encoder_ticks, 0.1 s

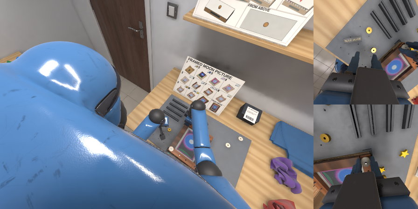R joints -39 25 69 0 -94 -57, 472 105 65, 0 0 -100, 99 10 0, 28. L joints -1 -27 135 -2 -94 43, 314 217 124, 25 3 -97, 65 -75 14, 38. Torso joints 732. Base. Camera 80 46 862, 38 35 -86, 68 -74 0
1602,2333,2831,2052,979,1402,28,2032,1737,3589,2027,979,2537,38,732,0,0,2048

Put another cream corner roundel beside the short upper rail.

1602,2333,2821,2052,990,1402,0,2032,1737,3589,2028,979,2537,38,732,0,0,2048
